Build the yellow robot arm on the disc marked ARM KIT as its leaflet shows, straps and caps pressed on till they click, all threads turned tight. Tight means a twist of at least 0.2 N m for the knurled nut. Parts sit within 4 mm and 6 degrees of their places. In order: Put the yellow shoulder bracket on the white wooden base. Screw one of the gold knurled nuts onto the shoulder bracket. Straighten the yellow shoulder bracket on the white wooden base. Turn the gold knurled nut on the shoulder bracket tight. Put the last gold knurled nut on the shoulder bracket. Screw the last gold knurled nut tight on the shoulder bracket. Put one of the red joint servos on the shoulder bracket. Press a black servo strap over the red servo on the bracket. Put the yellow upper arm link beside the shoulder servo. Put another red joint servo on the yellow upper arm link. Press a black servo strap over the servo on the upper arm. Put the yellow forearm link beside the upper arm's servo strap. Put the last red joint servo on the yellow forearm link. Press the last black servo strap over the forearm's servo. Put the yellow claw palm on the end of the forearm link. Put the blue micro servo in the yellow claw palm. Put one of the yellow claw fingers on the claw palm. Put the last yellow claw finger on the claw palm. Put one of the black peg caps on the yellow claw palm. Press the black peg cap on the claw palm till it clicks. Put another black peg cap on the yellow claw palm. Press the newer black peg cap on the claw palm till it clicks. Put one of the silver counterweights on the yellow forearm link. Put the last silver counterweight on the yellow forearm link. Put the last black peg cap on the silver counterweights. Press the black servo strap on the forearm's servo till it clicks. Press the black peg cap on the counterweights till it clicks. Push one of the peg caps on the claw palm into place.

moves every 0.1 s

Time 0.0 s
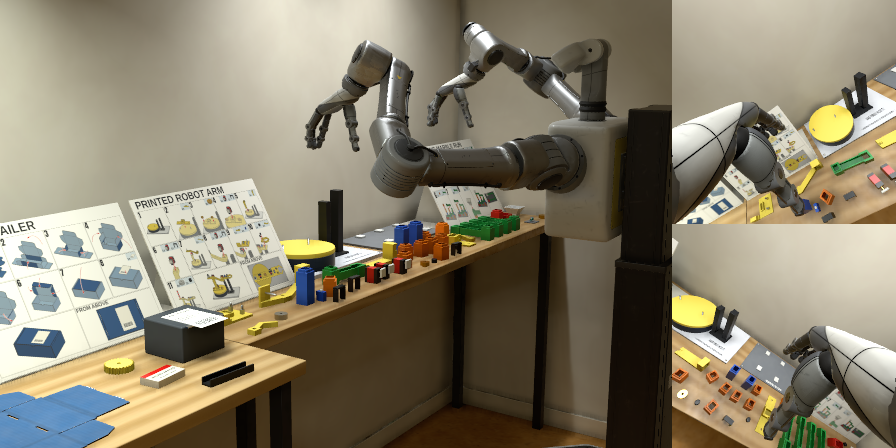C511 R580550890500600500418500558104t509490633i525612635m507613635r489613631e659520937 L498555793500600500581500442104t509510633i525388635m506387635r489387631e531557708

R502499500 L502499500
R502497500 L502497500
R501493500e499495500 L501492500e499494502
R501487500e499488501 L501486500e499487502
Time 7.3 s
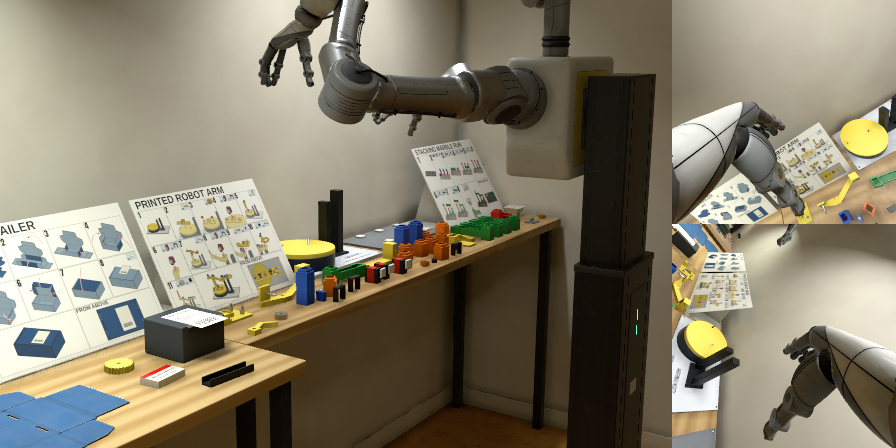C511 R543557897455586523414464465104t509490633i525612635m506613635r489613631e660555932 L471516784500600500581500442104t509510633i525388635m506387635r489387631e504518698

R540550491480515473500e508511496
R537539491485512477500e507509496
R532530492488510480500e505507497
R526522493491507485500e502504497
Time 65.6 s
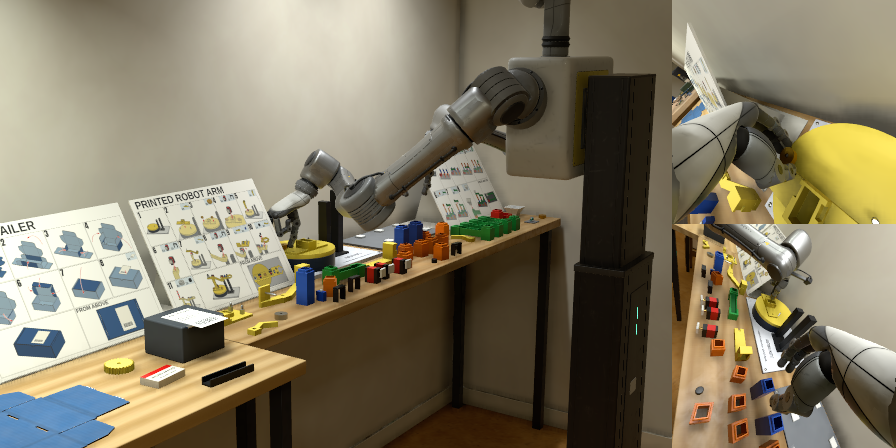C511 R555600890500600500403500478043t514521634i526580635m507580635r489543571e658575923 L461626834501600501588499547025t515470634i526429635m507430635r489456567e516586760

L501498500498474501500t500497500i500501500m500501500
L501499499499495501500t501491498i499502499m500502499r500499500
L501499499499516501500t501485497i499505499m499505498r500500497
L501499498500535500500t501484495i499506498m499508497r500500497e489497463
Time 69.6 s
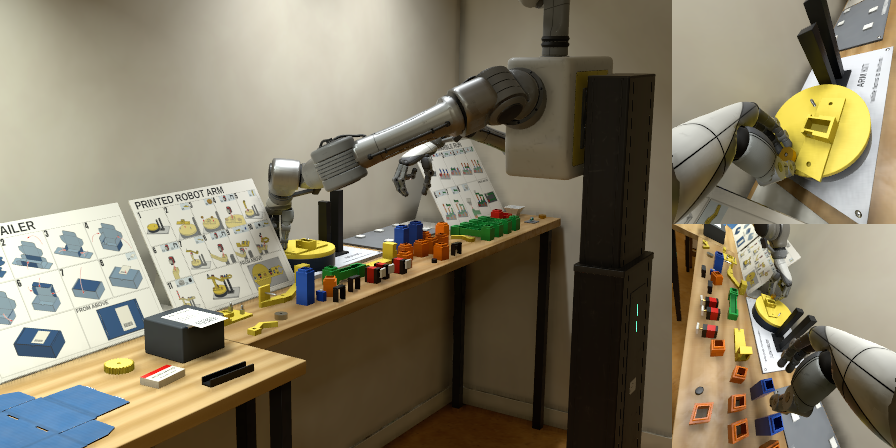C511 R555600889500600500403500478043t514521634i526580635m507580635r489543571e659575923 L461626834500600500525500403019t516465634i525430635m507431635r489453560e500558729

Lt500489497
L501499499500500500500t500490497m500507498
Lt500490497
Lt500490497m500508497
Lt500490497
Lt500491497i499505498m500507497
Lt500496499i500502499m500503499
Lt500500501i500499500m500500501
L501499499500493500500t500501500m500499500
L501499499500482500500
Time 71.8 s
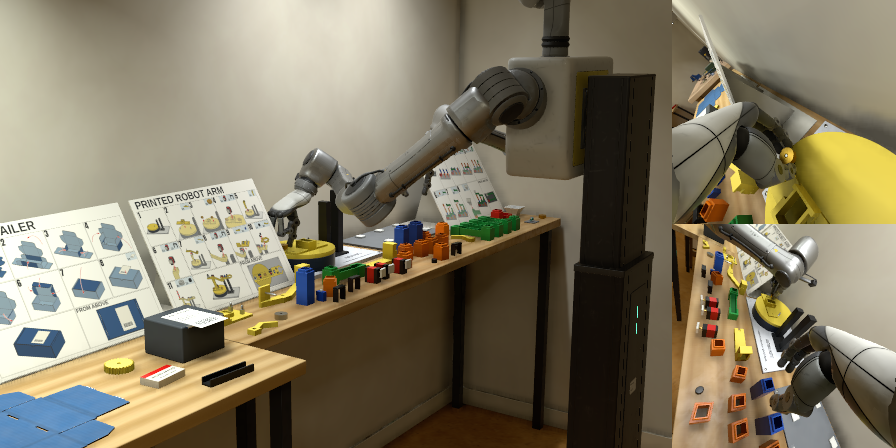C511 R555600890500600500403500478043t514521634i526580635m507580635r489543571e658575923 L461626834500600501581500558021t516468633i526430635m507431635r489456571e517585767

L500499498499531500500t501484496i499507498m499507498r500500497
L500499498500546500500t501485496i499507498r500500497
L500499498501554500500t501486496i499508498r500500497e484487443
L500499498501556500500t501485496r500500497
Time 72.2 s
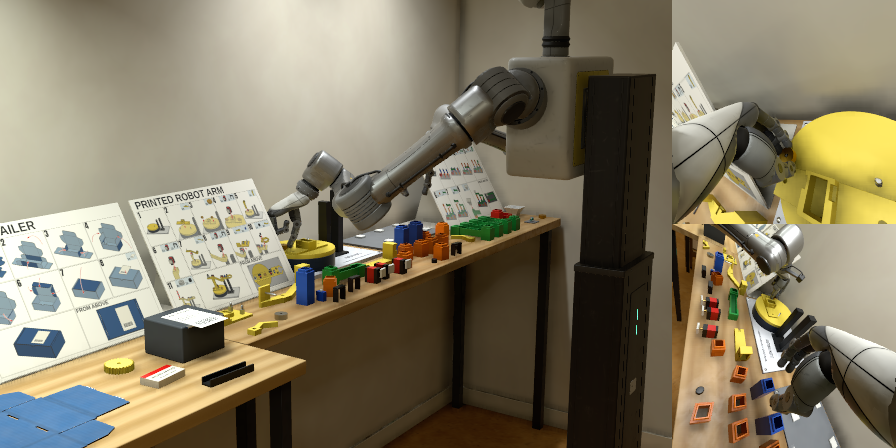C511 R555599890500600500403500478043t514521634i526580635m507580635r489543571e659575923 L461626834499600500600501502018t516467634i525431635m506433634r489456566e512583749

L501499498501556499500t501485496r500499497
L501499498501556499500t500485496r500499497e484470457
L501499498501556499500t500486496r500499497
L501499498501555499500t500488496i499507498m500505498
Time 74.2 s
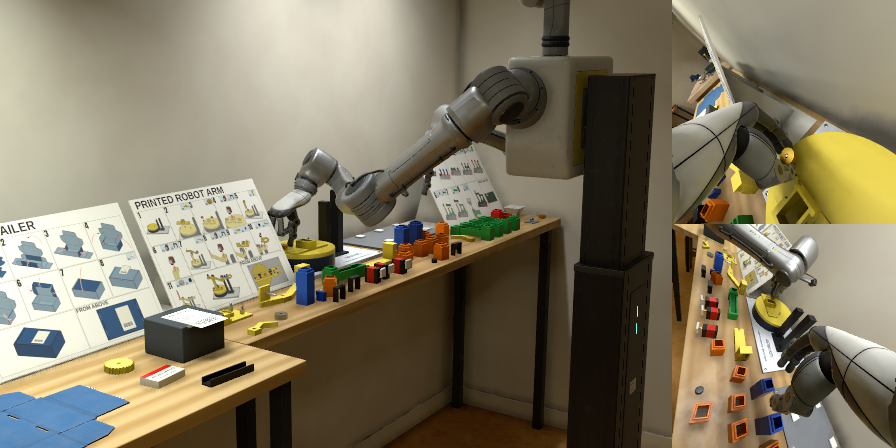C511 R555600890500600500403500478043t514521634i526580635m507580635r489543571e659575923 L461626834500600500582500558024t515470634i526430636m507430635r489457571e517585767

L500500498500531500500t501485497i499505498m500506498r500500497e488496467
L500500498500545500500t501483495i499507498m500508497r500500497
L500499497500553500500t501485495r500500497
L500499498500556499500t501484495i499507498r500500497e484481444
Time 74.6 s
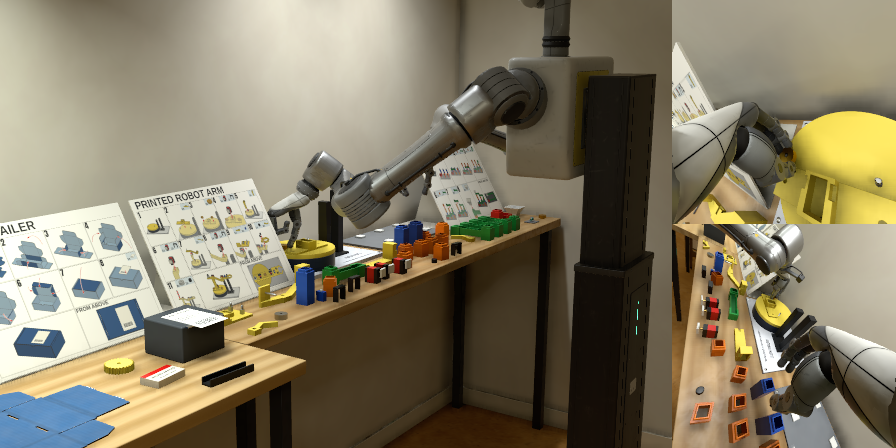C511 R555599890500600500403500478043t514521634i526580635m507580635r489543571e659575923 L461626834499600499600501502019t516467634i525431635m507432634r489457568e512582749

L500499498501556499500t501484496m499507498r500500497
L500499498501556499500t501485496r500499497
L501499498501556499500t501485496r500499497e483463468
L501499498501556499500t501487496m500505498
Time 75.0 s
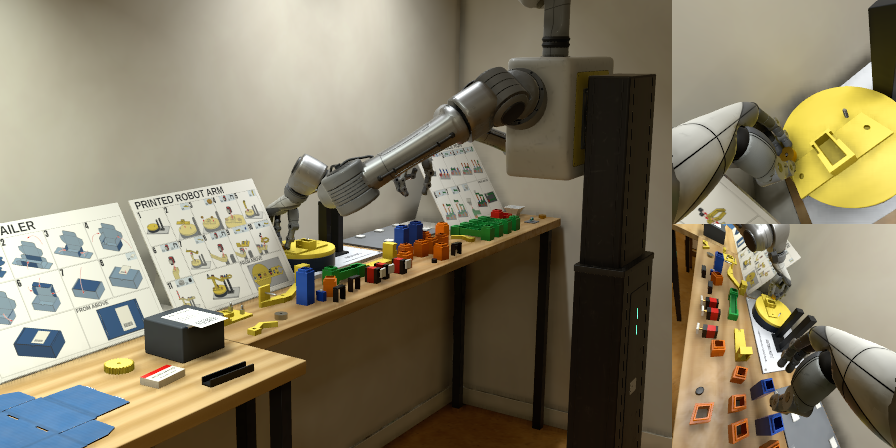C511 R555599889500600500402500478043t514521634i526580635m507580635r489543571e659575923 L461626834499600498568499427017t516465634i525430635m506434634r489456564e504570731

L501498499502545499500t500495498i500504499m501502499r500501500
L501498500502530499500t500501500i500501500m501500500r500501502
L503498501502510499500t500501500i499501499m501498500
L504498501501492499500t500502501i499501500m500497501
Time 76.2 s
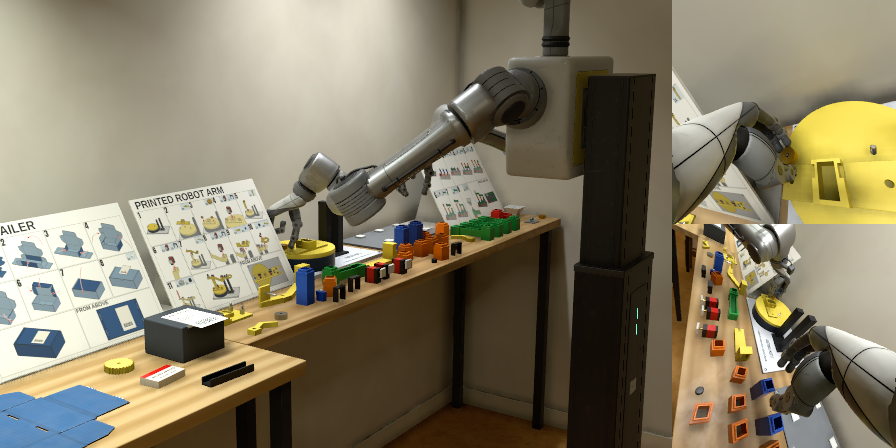C511 R555600890500600500403500478043t514521634i526580635m507580635r489543571e658575923 L461626834500600501599500488028t515471634i525426635m507427635r489457568e510580743

L501500500499487501500r500500503
L501502499t500501500
L500502499499498500500r500500501
L500501499
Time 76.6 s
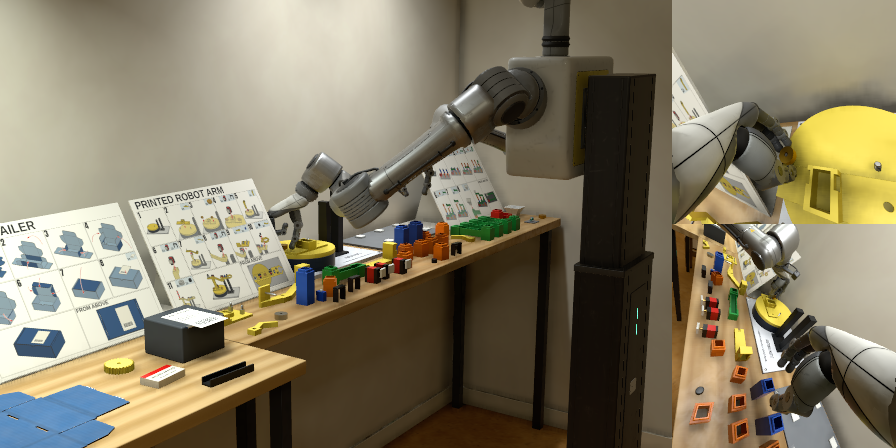C511 R555599889500600500403500478043t514521634i526580635m507580635r489543571e659575923 L461626834500600500600500500029t515472634i525427636m507427635r489457571e511582747

L501501499500500500500
Lt500500501
Lt500501501i500501500
L500499500t500498501i500505500m500503501
L500498501t501495500i500505500m500504500
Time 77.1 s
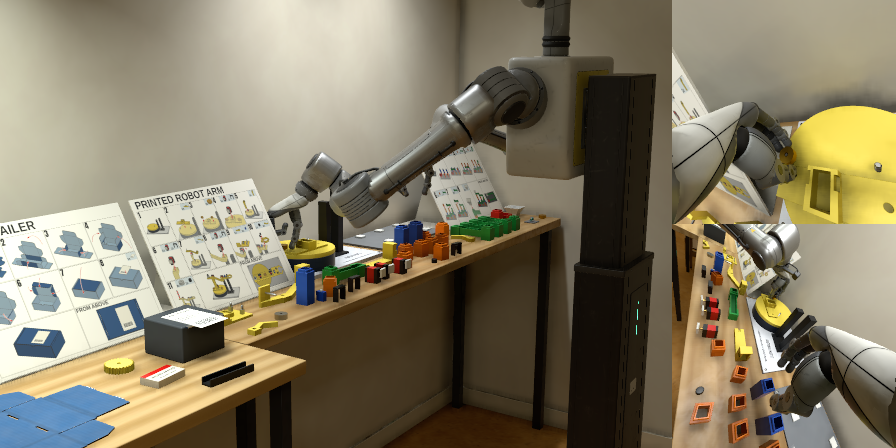C511 R555600889500600500403500478043t514521634i526580635m507580635r489543571e659575923 L461626834500600500600500500027t515472634i525429636m507428635r489457571e511582747

L501497501t501494500i500506500m500505500
Lt501494500i500501500m500505500
Lt500498499i500503499m500501500
Lt502482494i499510496m500507496r500500498
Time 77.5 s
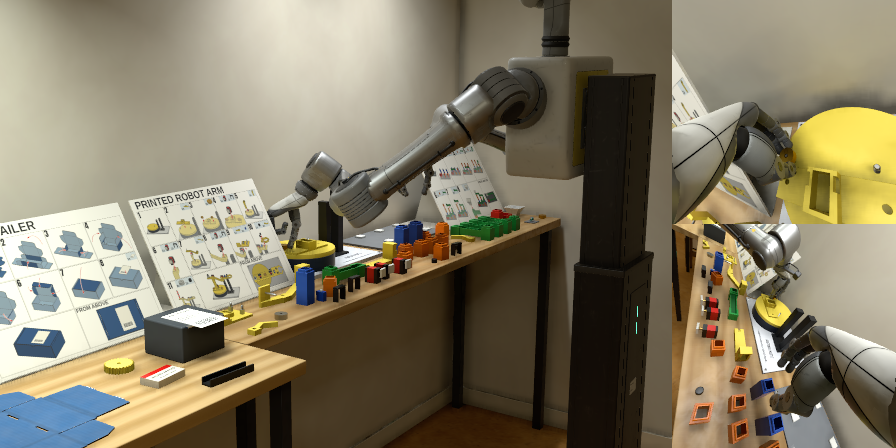C511 R555599889500600500403500478043t514521634i526580635m507580635r489543571e659575923 L461626834500600500600500500020t516468635i526431636m507431636r489457571e511582748

L501499499500505500500t503470488i498517494m499513493r500500497
L501498499500512500500t503472489m499513494r500500497
L501498499500521500500t503473490r500500497e492489480
L501498499501530500500t503471488i497516495m500514494r500500497
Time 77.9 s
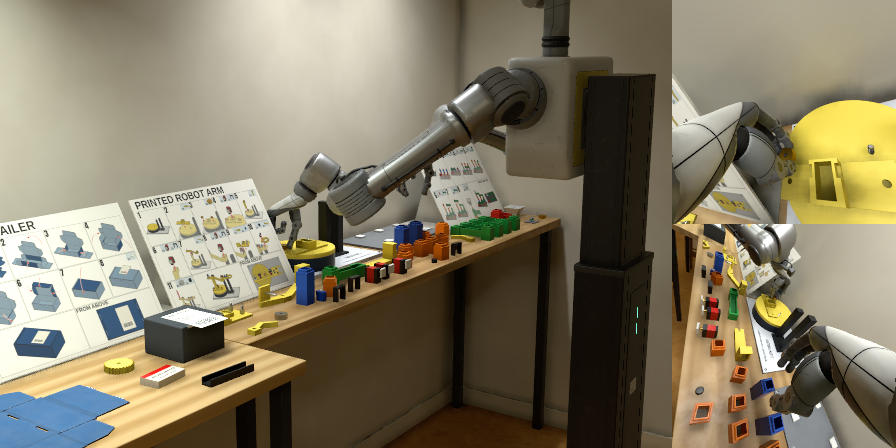C511 R555600889500600500403500478043t514521634i526580635m507580635r489543571e659575923 L462626834500600499597500477016t516465634i526433635m505433634r489457567e510580743

L501498498501535500500t503467486i496517494m500516493r500500497
L501498498501537500500t504464483i496519492m500517492r500499497
L501498499501538500500t504464483i496521492r500499497
L501498499500538500500t504464483r500499497e487471483
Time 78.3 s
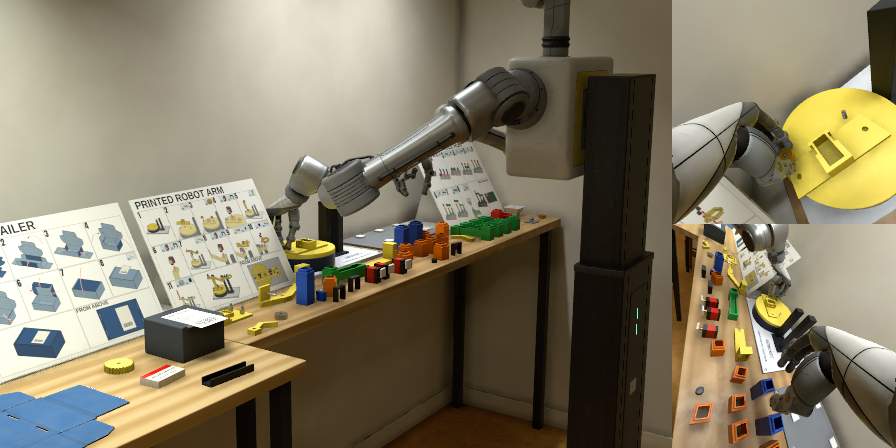C511 R555599889500600500402500478043t514521634i526580635m507580635r489543571e659575923 L462626834499600500571500430016t516465634i525432636m504433635r489456563e506572731

L500498498500537500500t504463483
L499498497501537499500t503464483i497520492m502519491r500499498
L499498498501530499500t503465483
L501498499501520499500t503465483i496522491m501517492r500498499
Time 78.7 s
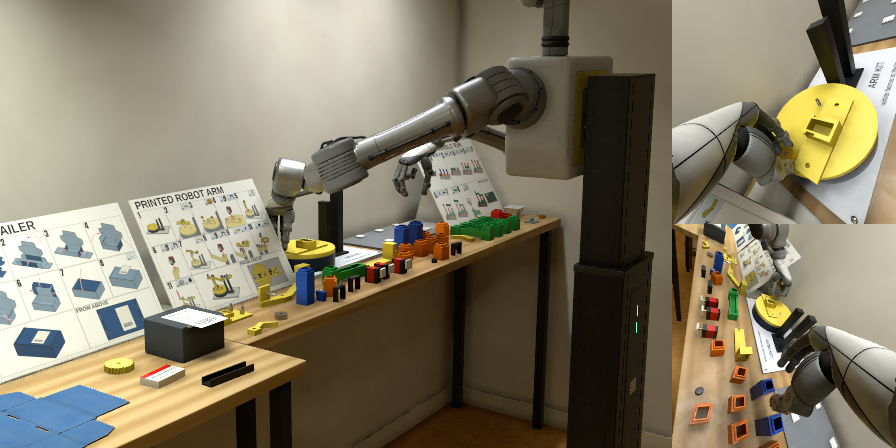C511 R554600889500600500403500478043t514521634i526580635m507580635r489543571e659575923 L461626833499600500532500405015t516464633i526431636m506434634r489454560e500559728

L503497500500512500500t503465483m500516492
L503497501500505500500t503465483i496525490
Lt502466484
Lt502466484
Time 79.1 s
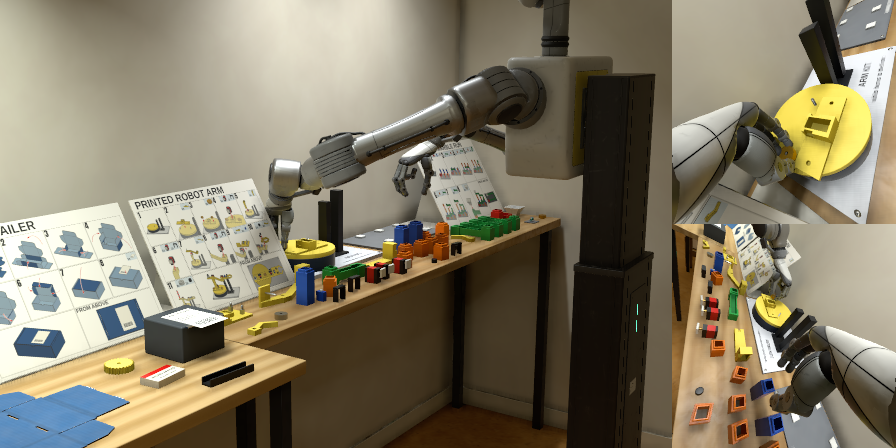C511 R554599889500600500403500478043t514521634i526580635m507580635r489543571e659575923 L461626833500600500527500404015t516464633i526431636m505434634r489453560e499557728

L502499500500500500500t502466484
Lt502466484
L502498500t502466484
Lt502466484
Lt502466484
L501499500500500500500t502466484
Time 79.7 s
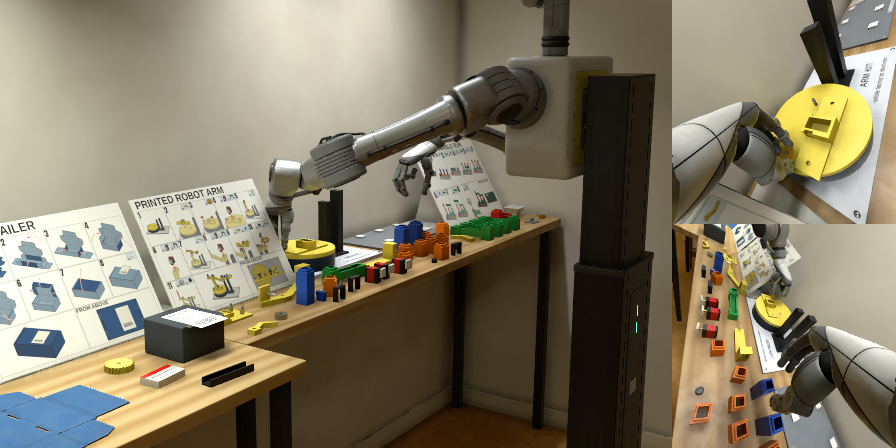C511 R555600889500600500403500478043t514521634i526580635m507580635r489543571e659575923 L461626833500600500528500404015t516464633i526431636m505434634r489453560e499557728

Lt501466484
Lt501466484
Lt501466484
L502499500500502500500t500478492i497516495m501509496
L503498500500504500500t500496499i499503499m500502499
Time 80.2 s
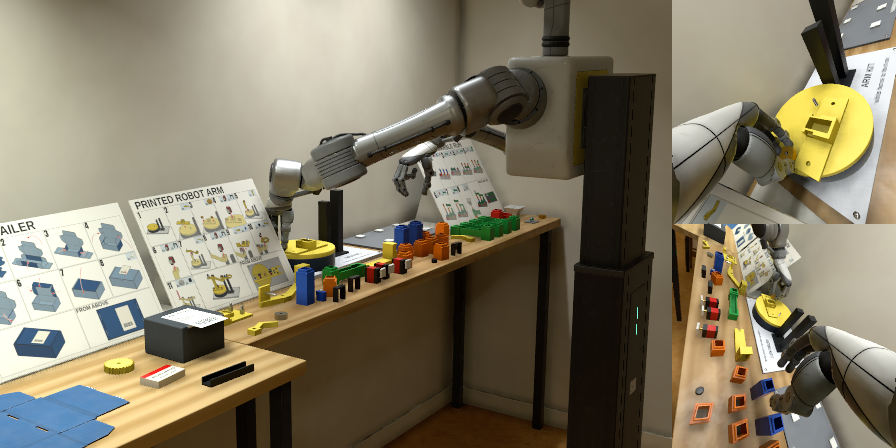C511 R555599889500600500403500478043t514521634i526580635m507580635r489543571e659575923 L461626833500600501529501404015t516464633i526431636m505434634r489453560e499557728

L503498501500505500500t500501500i500499500m500499500
L503498501
Lm500499500
Lt500500499i500499500m500499500
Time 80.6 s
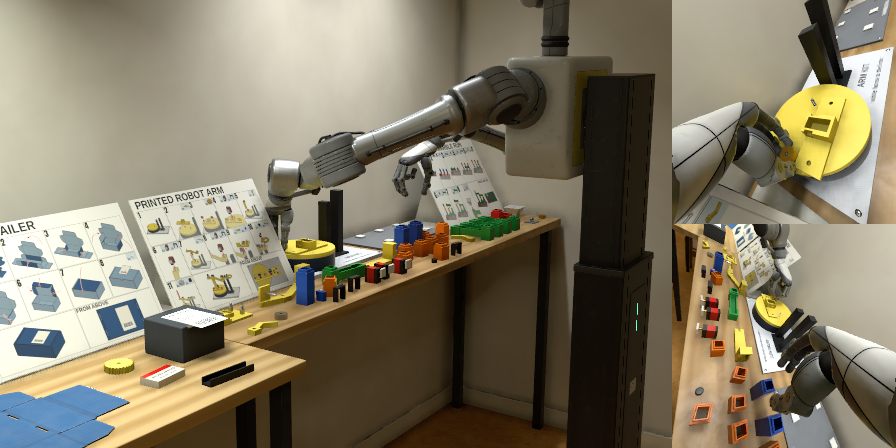C511 R554599889500600500403500478043t514521634i526580635m507580635r489543571e659575923 L461626833500600501525501403020t516466634i526429636m504433635r489453560e499557728

L503498501500497500500t500503500i500496500m500496500
L503498501500488500500t499506500i499496499m501493500r500502504
L503499500499475500500t499506500i499499499m502493500r500501505
L501500500499461500500t500503500m502497500r500501506
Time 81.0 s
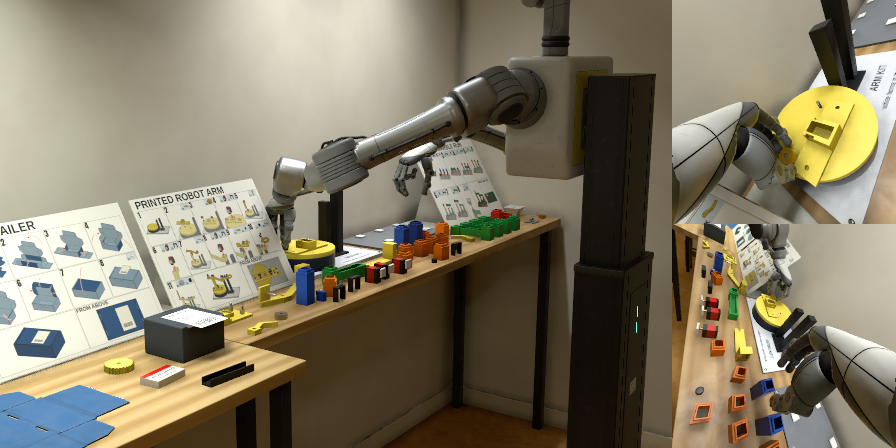C511 R555599889500600500402500478043t514521634i526580635m507580635r489543571e659575923 L462626834501600500543500410030t515472634i526425635m505426635r489455564e501561728

L500500500500457501500t500497501i500504500m502503501r500502508
L500500500500467501500i500505500
L501500500500480501500t501496500i500505500m500504500
L501499500500490501500t501495500i500505500m500506500
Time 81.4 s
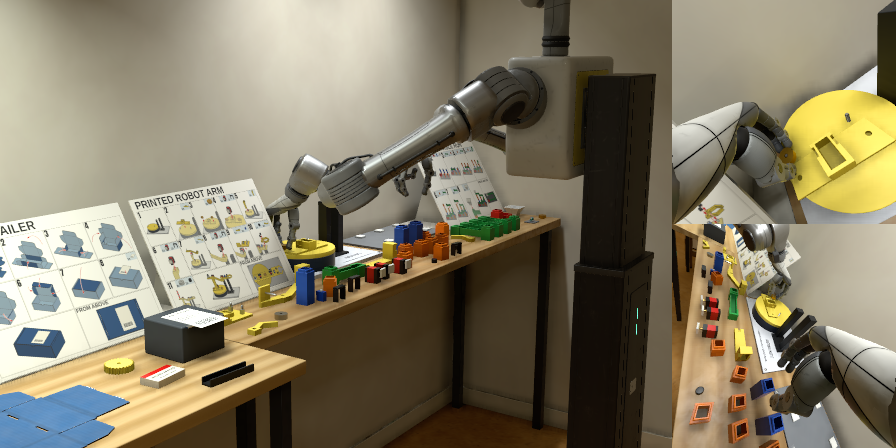C511 R555600890500600500403500478043t514521634i526580635m507580635r489543571e659575923 L462626834501600501580500440023t515469634i526430635m507429636r489457571e506572732

L501499499t501495500i500505500
Lt500497499i500502499m500502499
L501500499499503500500t502482494i498509497m499508496r500500498
L501500499499509500500t504468486i497516494m499516492r500500497
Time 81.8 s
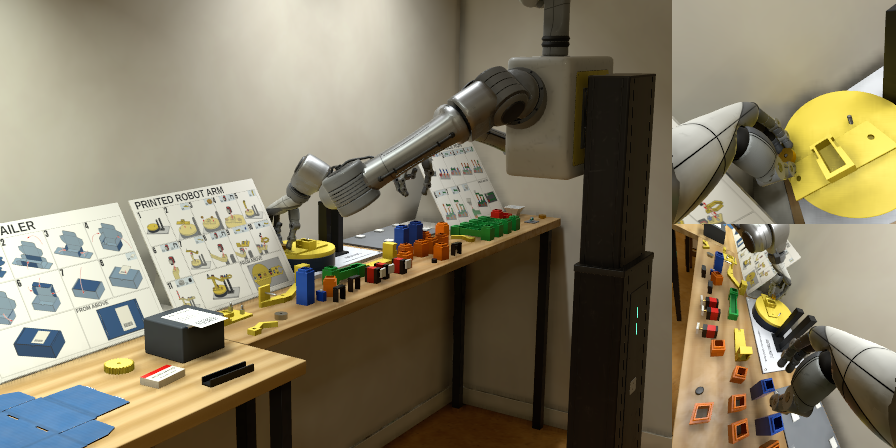C511 R555600889500600500403500478043t514521634i526580635m507580635r489543571e659575923 L462626834500600500581500441019t516467634i526432635m507431635r489457571e506572732

L501499498500516500500t505462482i497519492m499519491r500500497
L500499498500524500500t504467485i497518493m499516492r500500497
L500499499500531500500t504464483i497520492m499518491r500500497
L501498499501534500500t504465484i497522492m499517492r500500497
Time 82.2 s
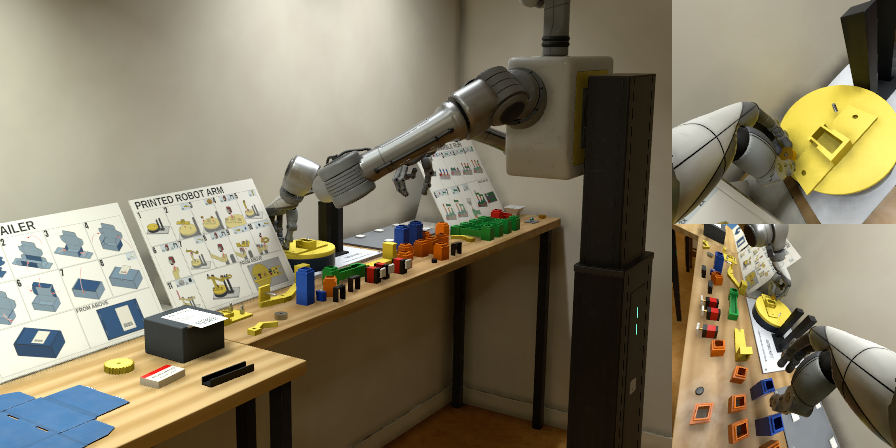C511 R555599889500600500403500478043t514521634i526580635m507580635r489543571e659575923 L461626834500600499557500418016t516464633i525431635m506433634r489457567e503566729

L502498499501530500500t503466484m500515493r500499497
L502498500501522500500t503466484r500499497e489477505
L502498500500513500500t503467484i496522491r500499497
L502497501500506499500t503467484r500499497
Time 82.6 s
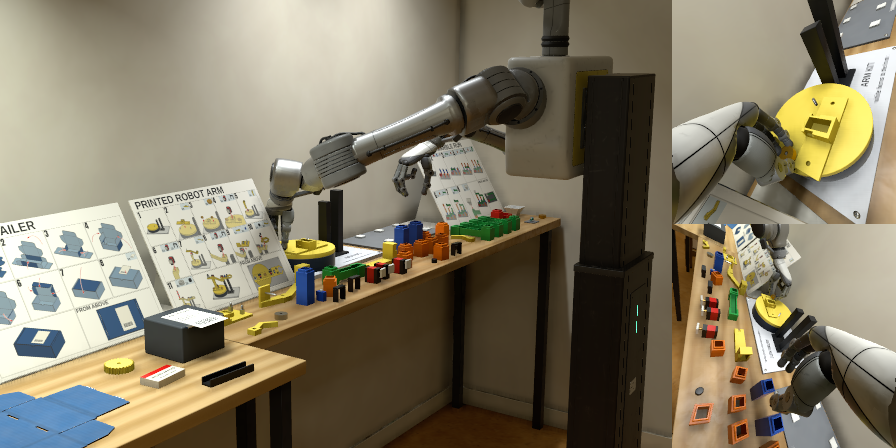C511 R554599889500600500403500478043t514521634i526580635m507580635r489543571e659575923 L461626833499600500528501404015t516463633i527431636m505434634r489455563e499557728

L503497501500503499500t503467484
Lt502467484r500499499
L503498501t502467484i495524490r500499499
L503498501500499500500t502467484
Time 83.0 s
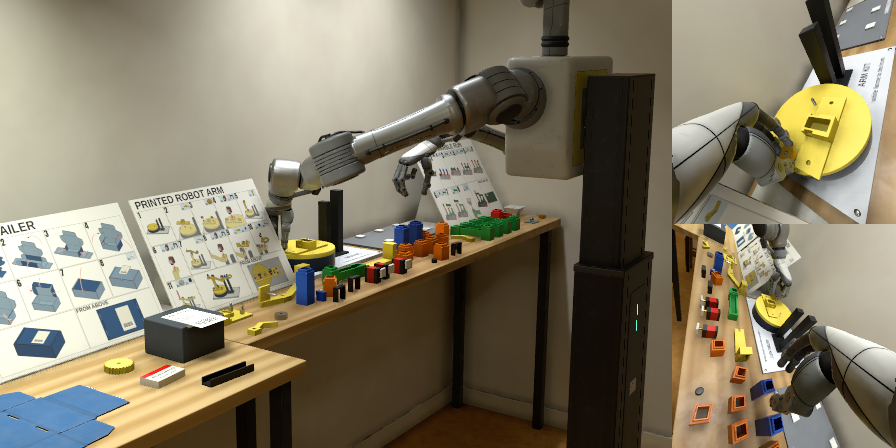C511 R554599889500600500403500478043t514521634i526580635m507580635r489543571e659575923 L461626833500600500527500404015t516463633i526430636m505434634r489454561e499556728

L503498501500493500500t502467484
L503498502500485500500t502467484
L503498502500475500500t502467484
L502498501500467500500t502467485
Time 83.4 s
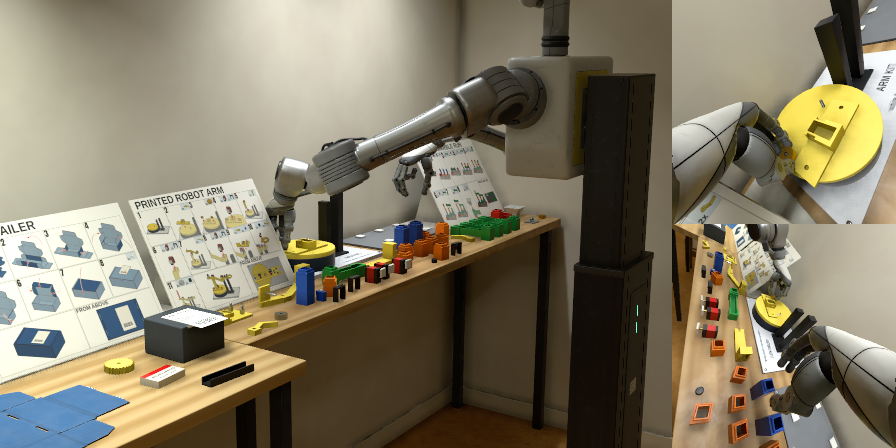C511 R555599889500600500402500478043t514521634i526580635m507580635r489543571e659575923 L461626834500600500548500412015t516464633i525431635m505433634r489454560e501562728

L502498501500464501500t501467484i497523491
L501498501500463501500t501467484
L500498501500463501500t501466484i496521492
L500498501500463501500t501466484e508520528
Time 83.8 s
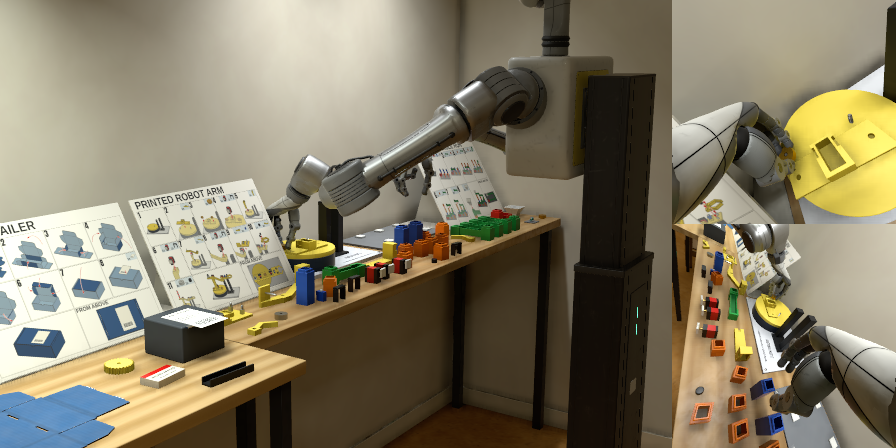C511 R555599889500600500402500478043t514521634i526580635m507580635r489543571e659575923 L462626834500600500586500448015t516464633i527433635m506433634r489454560e506574734

L500498500500463501500t501466484
L499498500499463501500t501466484
L499498500499463500500t501466484
L499498500500463500500t501466484i496521491e509509540
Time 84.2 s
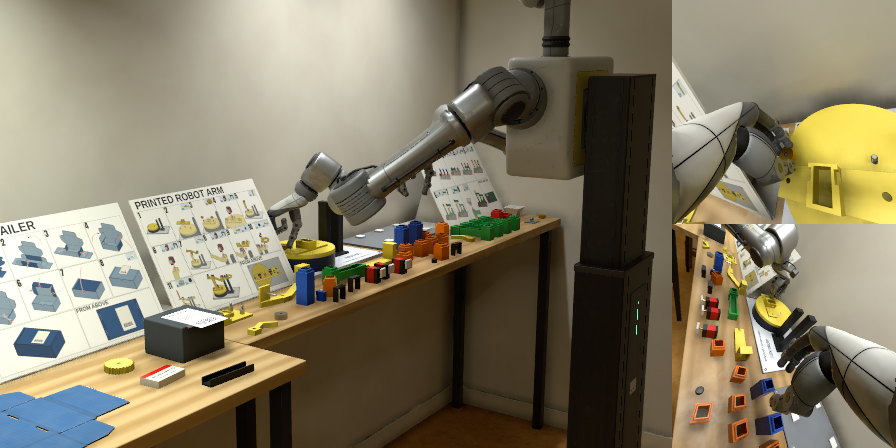C511 R555599890500600500402500478043t514521634i526580635m507580635r489543571e658575923 L462626834501600500600499499015t516464633i526432635m506433634r489454560e510581747

L499498499500463501500t501466484
L499498499499463501500t500479492i498513495m500509496
L499498499499463501500t500496499i500502500m500501500
L499498498499467501500t500499500i500499500m500499500
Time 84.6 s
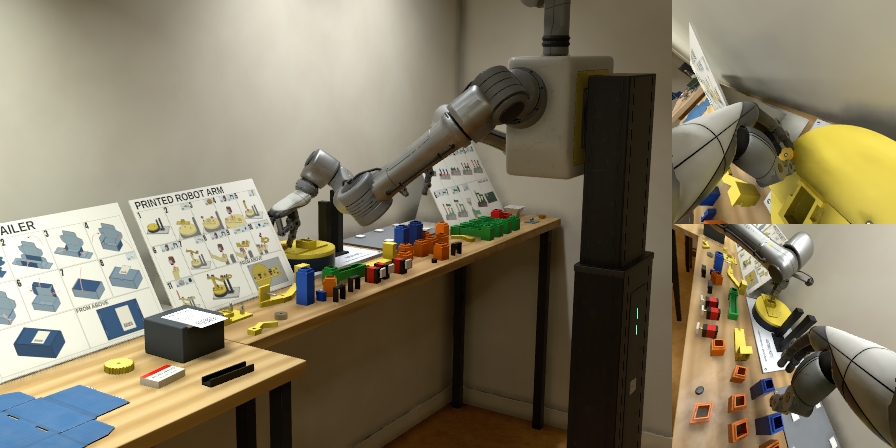C511 R555600890500600500402500478043t514521634i526580635m507580635r489543571e659575923 L461626834501600501586499551016t516466633i527433635m505433634r489454560e515583764

L500498498499476501500t500499500e505496529
L500498498499485501500i499500500
L500499498500493501500t500499500i499500500m501498501r500502505
Lt501494499i499502500m501500501r500503510
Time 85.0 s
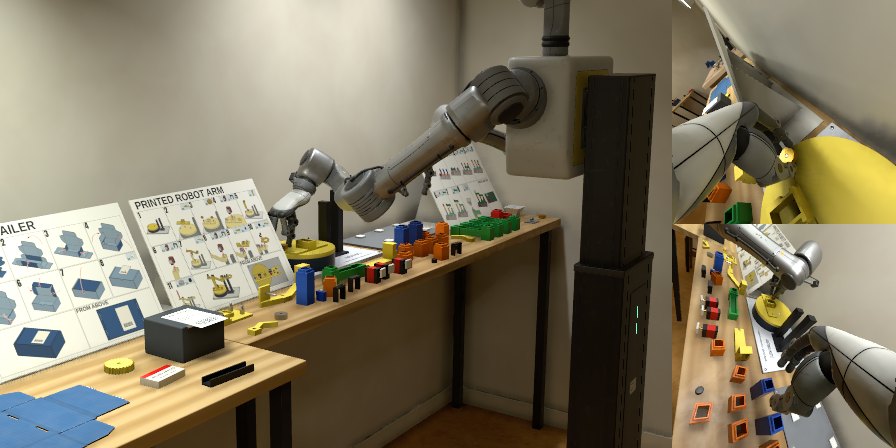C511 R555600890500600500403500478043t514521634i526580635m507580635r489543571e659575923 L461626834500600501571500570021t515468634i526431635m506432635r489455561e517583771

Lt501489497i499505499m501503499r500501506
Lt501485496i499507498m500505498r500499499
Lt501492498i499504499m500502499r500499497
L500499499500499500500t500499500i499500500m500499500r500501500
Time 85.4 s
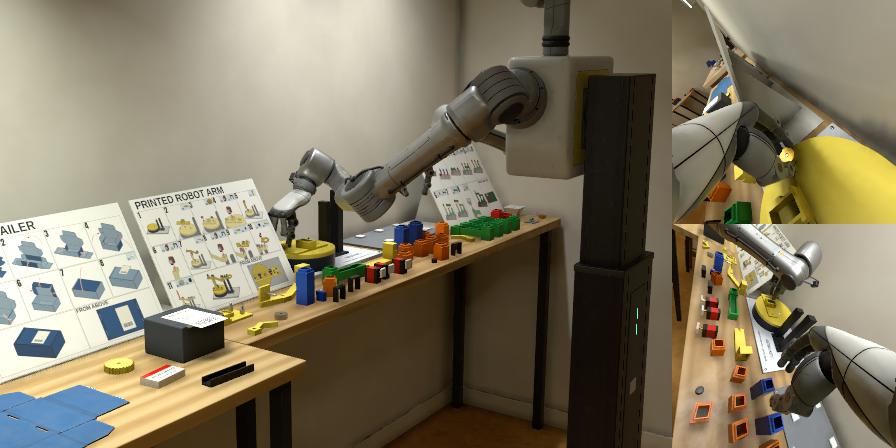C511 R555600890500600500403500478043t514521634i526580635m507580635r489543571e659575923 L461626834500600500571500570019t516467634i526431635m506432635r489455565e517583771

L500499499500503500500t500501500i500499500m500498501
L500499498500514500500t500501500i500499500
L500499498500528500500t500502500i500499500m500498500
L500499498500543500500i500498500m500498500e486496453
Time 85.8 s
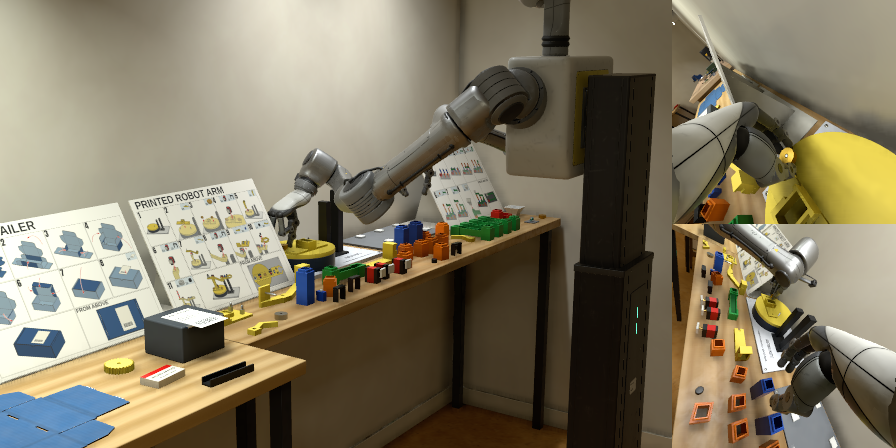C511 R555600890500600500403500478043t514521634i526580635m507580635r489543571e659575923 L461626834500600500584500554023t515469634i526430636m506430635r489457567e515583765

L501499498500554500500t500502500
L502500497501558499500
L501499497501559499500e484478443
L501499498501559499500r500500502
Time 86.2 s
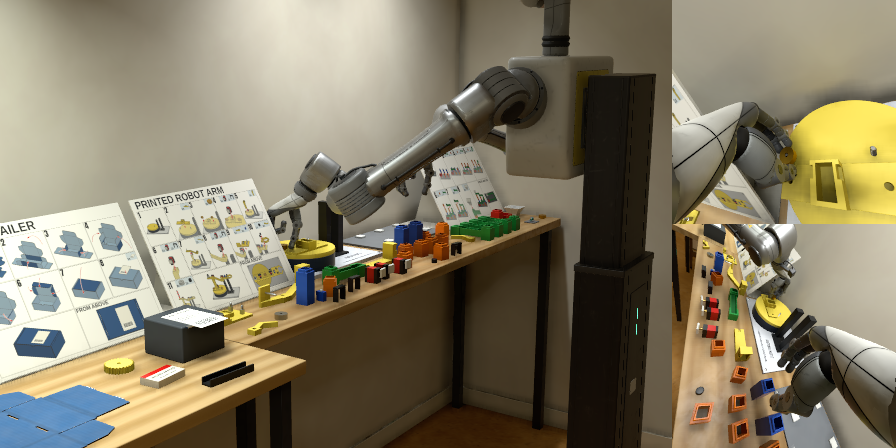C511 R555599889500600500403500478043t514521634i526580635m507580635r489543571e659575923 L461626834500600499596500474026t515471634i526428636m506429635r489457567e508577741

L501498498502558499500r500500503
L501498498502558499500r500500503e482458472
L500497498502553499500t501497500i500503500m500503500r500500503
L499497499502538499500i500502500m500502500
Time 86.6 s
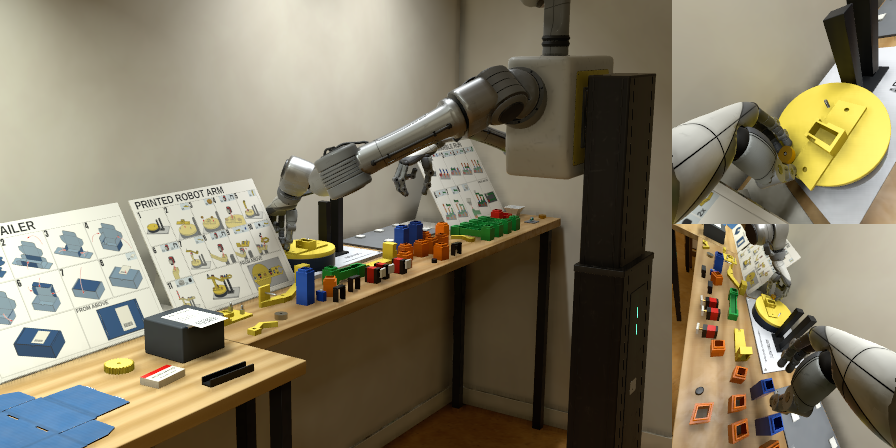C511 R555599889500600500402500478043t514521634i526580635m507580635r489543571e659575923 L461626833499600498544499410026t515470634i526428636m506428636r489457570e501560729

L500497500502518499500t501492499i499504499m500504499r500500499
L501498499501495499500t501488496i499506498m500506497r500500497
L502498499501475499500t501485495i499508497m500507496r500500497
L502498500501458500500t501487496m500507497r500500497
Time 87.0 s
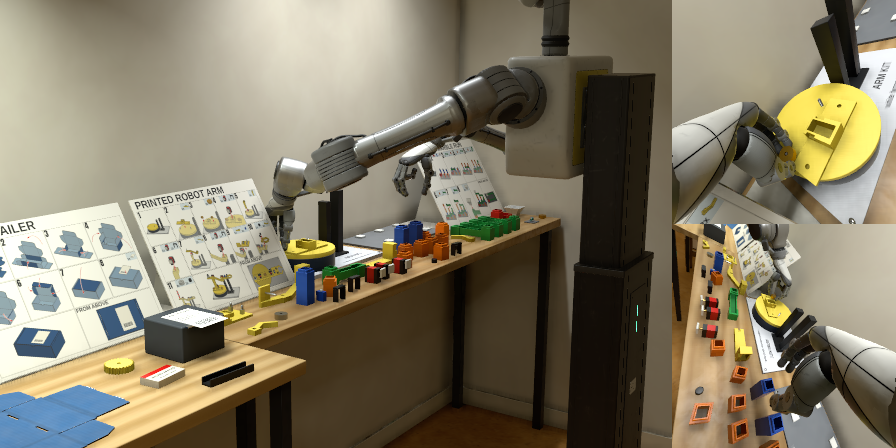C511 R555600889500600500403500478043t514521634i526580635m507580635r489543571e659575923 L461626833500600500545500411019t516465633i526430635m506430635r489457569e501560728

L502498501500446500500t501487496i499509498m500509497r500500497
L501498501500441501500t501487496r500500497
L501498501500441501500t501486496i498509498r500499497e514532545
L500498501499441501500t501485496m500507498r500499497
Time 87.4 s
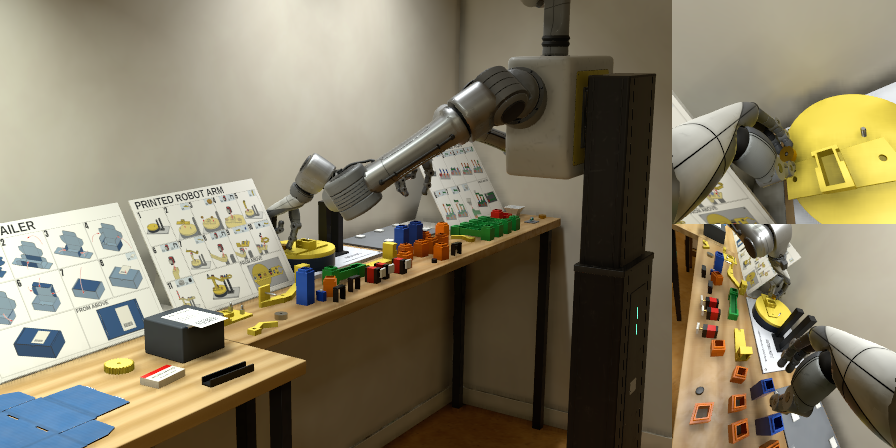C511 R555599889500600500403500478043t514521634i526580635m507580635r489543571e659575923 L461626834501600501596499473019t516466634i526431635m507432635r489456565e508576739

L500498501499441501500t501485496i498507498r500499497
L500498500499441501500t501486496i499506498m500505498r500499497e515512567
L500498500498447501500t501491498i499503499m500503499r500500499
L500498500498462501500t500498500i500501500m500501500r500500501
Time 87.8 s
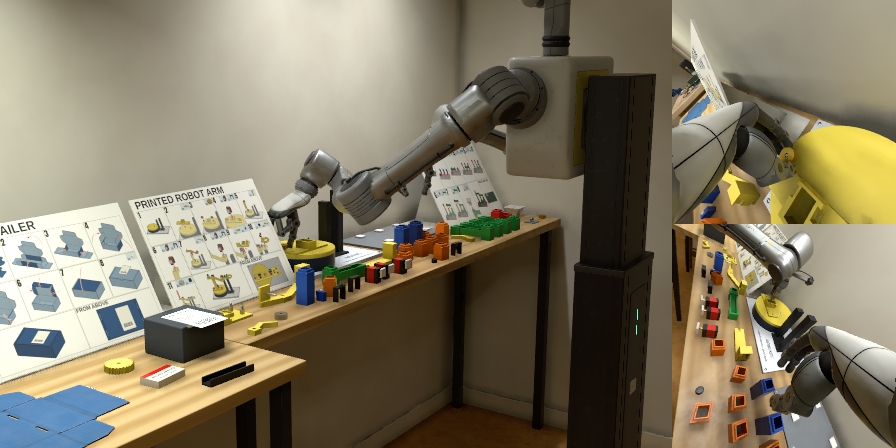C511 R555600890500600500403500478043t514521634i526580635m507580635r489543571e658575923 L461626834501600502584499554019t516468634i526432635m507432635r489455561e514583764

L500498499498481501500t500500499i500499500m500499500r500501502
L501498499499503501500i500499500
L501498498500524501500t500500499i500498500m500499500r500500501
L500499498500543500500t500501500i500498500e485495454
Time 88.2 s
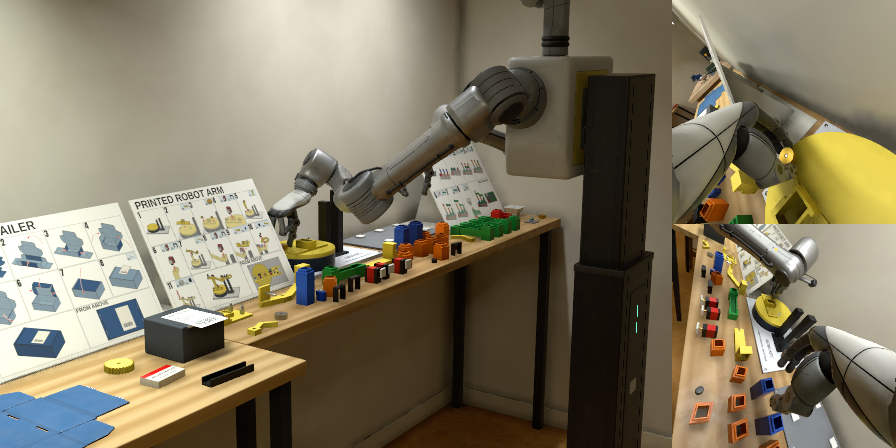C511 R555600890500600500403500478043t514521634i526580635m507580635r489543571e659575923 L461626834500600500584500554023t515469634i526431635m507430635r489456563e515583764

L500499498500554500500m500499499
L501500497500557500500e484483441
L501499498501558499500m500499500r500500502
L501499498501559499500r500501503
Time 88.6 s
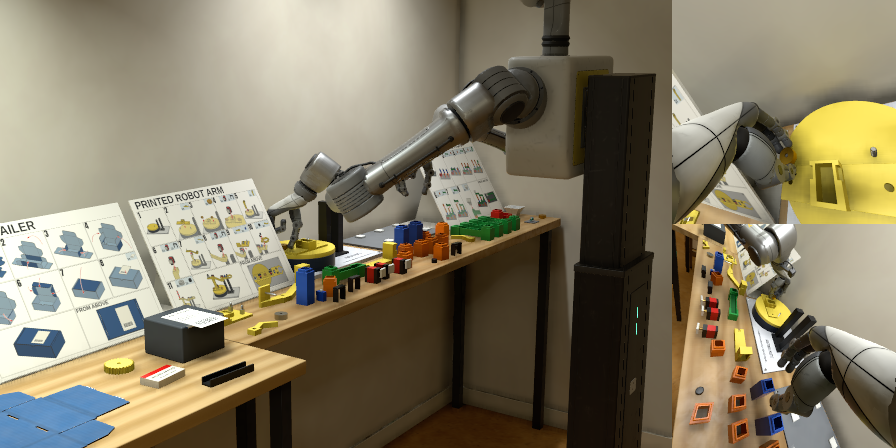C511 R555599889500600500402500478043t514521634i526580635m507580635r489543571e659575923 L461626834500600499597500474025t515470634i526429635m507429634r489456564e508576741

L501498498501559499500r500501503e484466460
L501498498502559499500i500499500m500499500r500501503
L500497498502552499500t500498500r500500505
L499496498502537499500t500499500i500501500m500501500
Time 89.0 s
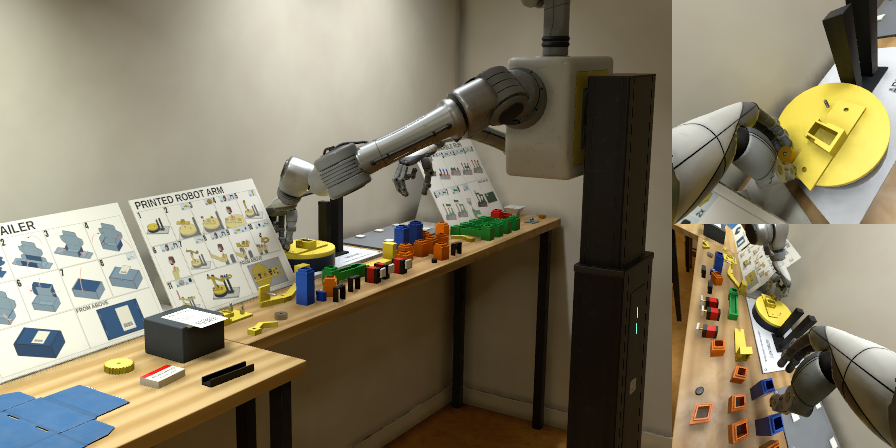C511 R555599889500600500402500478043t514521634i526580635m507580635r489543571e659575923 L462626834499600498544499410025t515470634i526428635m507428635r489457569e500560728

L499497499502518499500t500495499i499503499m500503499r500500501
L501498500501496499500t501489497i499506498m500506498r500500497
L502498500501475499500t501485496i499508498m500507498
L502499500501457500500t500488496i499508498r500500497
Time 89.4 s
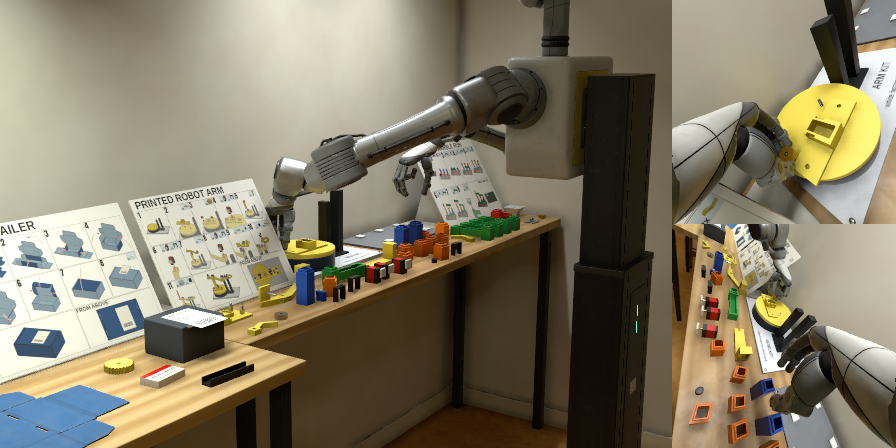C511 R555600889500600500403500478043t514521634i526580635m507580635r489543571e659575923 L461626833500600500545500411019t516465633i526429635m507431634r489457568e500560728

L502499501500446500500t500488497i499509498m499507498r500500497
L501499501500442501500t500488497r500500497e515537533
L501499501500441501500t500488497r500499497
L500498501500440501500t501486496m500506498r500499497
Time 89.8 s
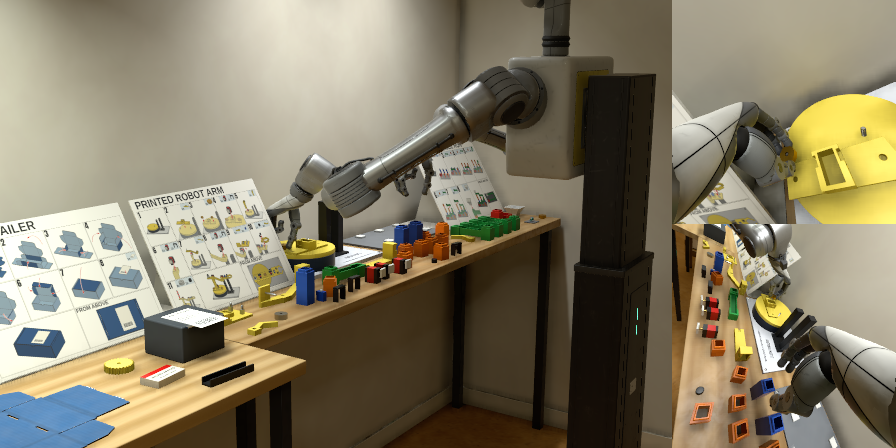C511 R555599889500600500402500478043t514521634i526580635m507580635r489543571e659575923 L461626834501600501596499473018t516466634i526431635m506433634r489456564e507576739

L500499501499441501500t501485495r500499497e514519563
L500498501498441501500t501485495
L500498500498447501500t501486496m500504499r500499498
L500498500498461501500t501485496i499506499m500503499
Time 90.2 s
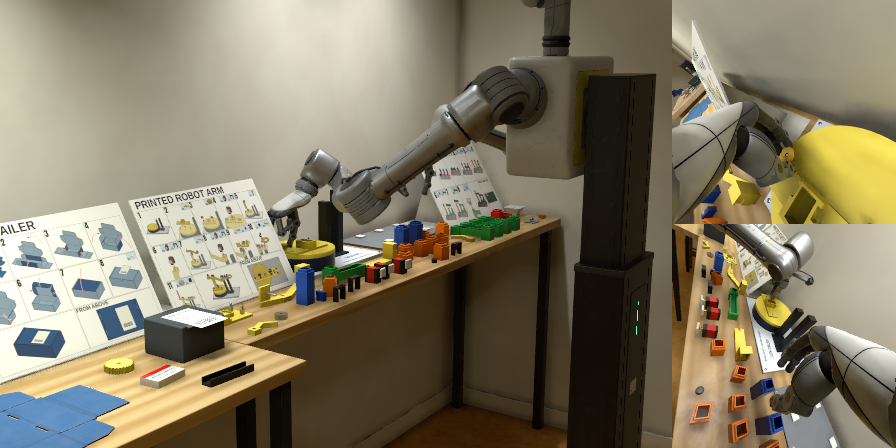C511 R555600890500600500403500478043t514521634i526580635m507580635r489543571e658575923 L461626834501600501584499554018t516467634i526432635m506434634r489455561e514583764

L500498499498477501500t501486496r500498499
L500499499499490501500t501486496
Lt501488497m500503499
L499499499500499500500t500490497i499505498m500502499
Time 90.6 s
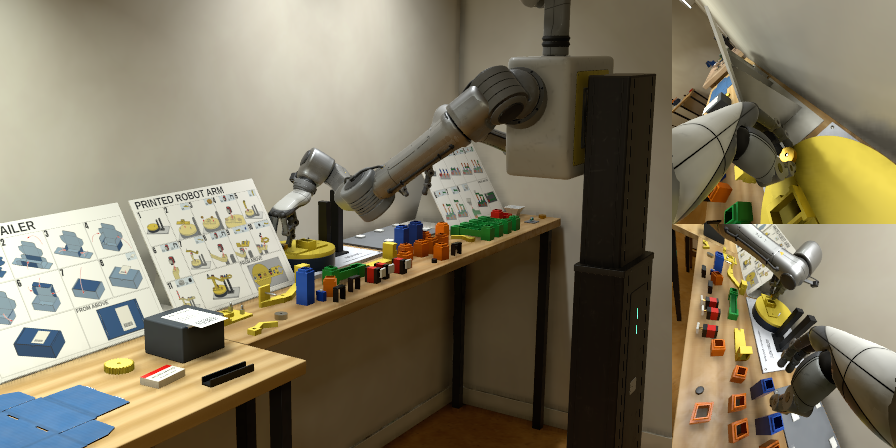C511 R555599890500600500403500478043t514521634i526580635m507580635r489543571e659575923 L462626834500600500571500570018t516466634i526431635m506433635r489453560e516583771

Lt500491497
Lt500491498i499504499
Lt500494499i500502500m500501500
Lt500499500i500501500m500501500
L500499499500503500500t500500499i500499500m500499500
